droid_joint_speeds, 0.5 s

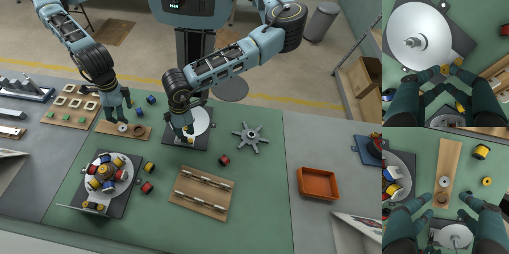R joints 93 39 -100 94 91 -81 -136, 501 -160 115, 0 0 -100, -98 -18 0, 48, tips 19 -32 131, 19 32 131, -19 32 131, -19 -32 131. L joints 93 17 -107 78 97 -76 -84, 510 52 83, -3 0 -100, 80 60 -2, 14, tips 19 14 131, 19 -16 132, -19 -6 128, -19 6 128. Torso joints 686. Base. Camera 839 146 647, -52 -9 -85, -19 98 0

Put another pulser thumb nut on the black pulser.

[0.00, 0.00, 0.00, 0.00, 0.00, 0.00, 0.00, 0.56, 0.000, 0.000, 0.000, 0.000, 0.000, 0.000, 0.000, 0.000, 0.000, 0.000, 0.000, 0.000, -0.08, -0.15, -0.01, -0.23, 0.01, 0.02, -0.18, 1.00, 0.000, 0.000, 0.000, 0.000, 0.000, 0.000, 0.000, 0.000, 0.000, 0.000, 0.000, 0.000, -0.001, 0.000, 0.000, 0.000]
